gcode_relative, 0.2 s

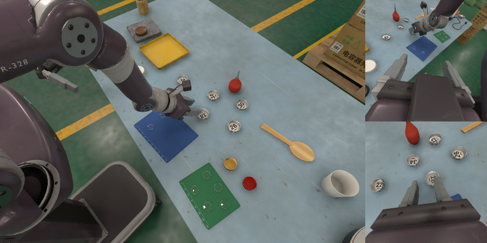R 522 -193 52, 66 -23 -71, -33 -94 0, 40. L 307 68 198, 34 -83 -44, -89 -44 13, 94. Camera 233 -453 627, 33 38 -87, 69 -72 -5

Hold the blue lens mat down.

T1 G91 G1 X-24.3 Y27.7 Z2.3 A0.1 B0.5 C0.7 S40.2
